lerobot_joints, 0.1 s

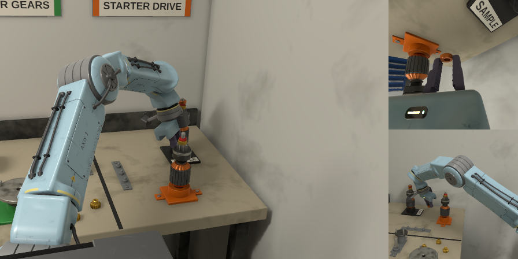R joints 19 58 -31 59 -19 81 68, 576 -414 85, -24 -29 -93, 77 -64 0, 22. Torso joints 507. Camera -551 19 688, 84 -35 -41, -35 -93 8
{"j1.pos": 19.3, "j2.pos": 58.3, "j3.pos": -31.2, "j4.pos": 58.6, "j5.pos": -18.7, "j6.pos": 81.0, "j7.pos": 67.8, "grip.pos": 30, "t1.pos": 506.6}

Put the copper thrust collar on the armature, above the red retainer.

{"j1.pos": 19.4, "j2.pos": 53.4, "j3.pos": -30.9, "j4.pos": 58.9, "j5.pos": -22.8, "j6.pos": 86.1, "j7.pos": 65.0, "grip.pos": 1, "t1.pos": 507.5}
